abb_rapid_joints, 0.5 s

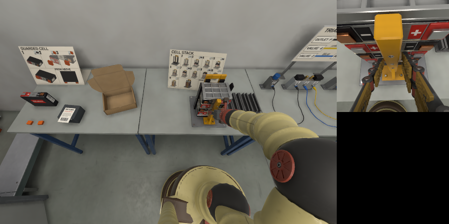R joints 7 -31 72 105 -85 -10 -109, 525 -13 145, 59 10 -80, 17 -99 0, 41. Torso joints 269. Base. Camera 41 203 894, 50 9 -86, 17 -98 0
MoveAbsJ [7.1,-31.3,71.8,104.7,-84.9,-9.9,-108.7], vmax, fine, tool0;
g_MoveTo 40.5;
Set_torso [268.7];
Set_base [0.0,0.0,0.0];

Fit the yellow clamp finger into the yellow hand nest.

MoveAbsJ [8.7,-30.4,57.8,117.1,-89.8,-10.8,-105.1], vmax, fine, tool0;
